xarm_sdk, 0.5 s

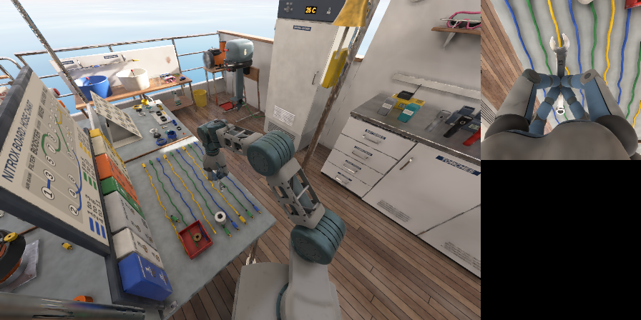R 501 373 114, -1 -1 -100, 18 98 -1, 9, tips 0 -15 155, 14 0 155, 0 13 155, -14 0 155. Base. Head 9 45. Camera 21 177 732, 70 11 -71, 16 -99 0
arm.set_servo_cartesian([501.4, 372.8, 114.5, -179.3, -0.3, 169.6])
arm.set_gripper_position(47)
arm.move_thumb(0.0, -14.6, 154.8)
arm.move_index(13.9, 0.0, 154.9)
arm.move_middle(0.0, 13.3, 154.7)
arm.move_ring(-14.4, 0.0, 154.8)
base.move(0.0, 0.0, 0.0)
head.move(9.3, 45.0)

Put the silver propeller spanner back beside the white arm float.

arm.set_servo_cartesian([532.1, 458.8, 41.2, -180.0, -0.1, 190.2])
arm.set_gripper_position(0)
arm.move_thumb(0.0, -0.8, 146.9)
arm.move_index(-7.9, 0.0, 141.0)
arm.move_middle(0.0, -8.7, 140.7)
arm.move_ring(7.5, 0.0, 140.8)
